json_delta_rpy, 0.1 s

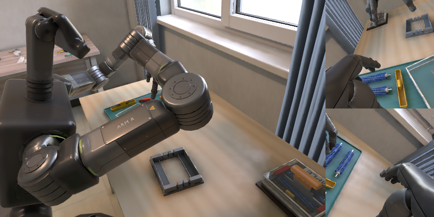R 503 43 183, 0 0 -100, 100 0 0, 96, tips 15 -12 123, 21 106 124, 4 106 125, -13 107 122, -28 104 102. L 540 245 131, -16 -20 -97, -38 92 -12, 96, tips 15 12 123, 24 -105 124, 6 -106 125, -10 -40 66, -22 -39 60. Base. Camera 199 -673 600, 30 79 -53, 91 -41 -9

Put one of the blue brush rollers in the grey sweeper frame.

{"right": {"position": {"x": 0.3, "y": -0.1, "z": -0.1}}, "left": {"position": {"x": 10.7, "y": -8.0, "z": -1.8}, "rotation": {"roll": 1.0, "pitch": -1.0, "yaw": -2.2}}}
